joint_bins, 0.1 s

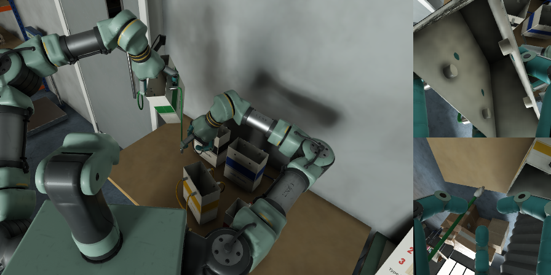R joints 92 45 -81 108 -103 84 20, 505 -109 1137, 12 48 -87, -93 -24 -27, 39, tips 0 -28 133, 24 14 132, -24 14 132. L joints 123 16 -91 82 -108 98 -49, 565 -1 1336, 42 -20 -89, -1 -98 22, 69, tips 0 49 147, 34 -21 145, -30 -24 145. Torso joints 453. Base. Camera -170 -163 1801, 73 0 -68, 5 -100 6

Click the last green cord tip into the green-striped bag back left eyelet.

127 125 127 128 125 127 131 71 128 128 128 128 128 128 128 128 128 128 128 128 128 128 128 128 97 128 128 128 128 128 128 128 128 128 128 128 128 128
